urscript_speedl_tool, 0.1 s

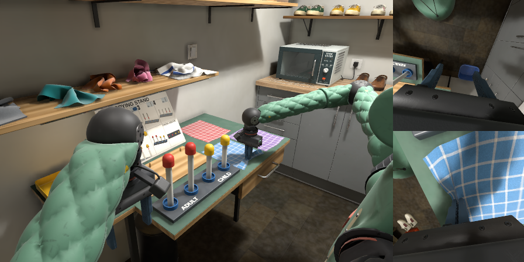R 253 632 1074, 1 100 0, -74 0 67, 3. L -132 382 370, 0 100 0, -68 0 -74, 71. Base. Camera 645, 0 42 91, 100 0 0

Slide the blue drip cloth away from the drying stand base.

speedl(in_tool([0.000, 0.000, 0.000, 0.00, 0.00, 0.00]), a=5) # right
rq_move(241) # right
speedl(in_tool([0.000, 0.000, 0.000, 0.00, 0.00, 0.00]), a=5) # left
rq_move(91) # left
set_base([0.000, 0.000, 0.00])
